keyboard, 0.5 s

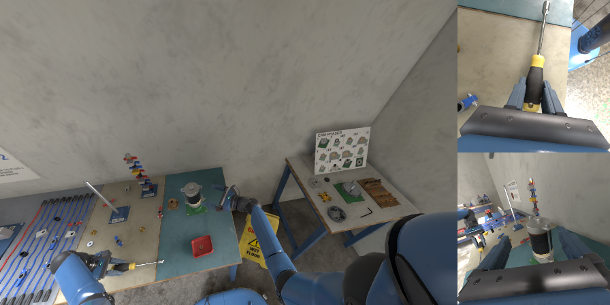R -98 721 431, -94 9 33, 33 0 95, 94. L -501 911 163, 49 87 8, 16 0 -99, 32. Base. Camera 939, 0 70 71, 100 0 0

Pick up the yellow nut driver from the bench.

L> d29 r52 w10 i3 e6 j5 x32
